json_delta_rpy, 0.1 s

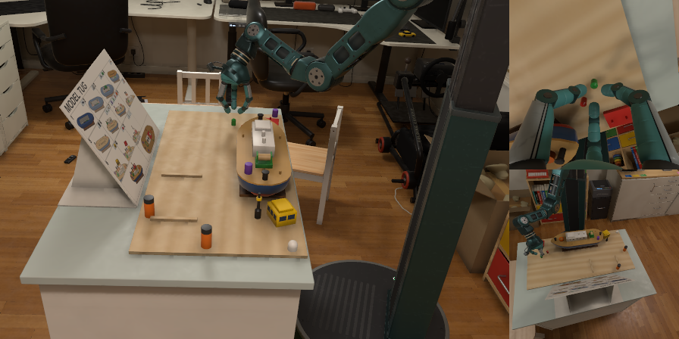R 551 -127 71, 0 0 -100, -64 -77 0, 27, tips 0 -22 152, 19 11 152, -19 11 153. Base. Camera 105 1292 716, 21 -84 -51, -96 -28 6

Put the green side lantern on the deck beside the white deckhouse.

{"arm": {"position": {"x": -0.7, "y": -0.4, "z": -6.3}, "grip": 0.19}}
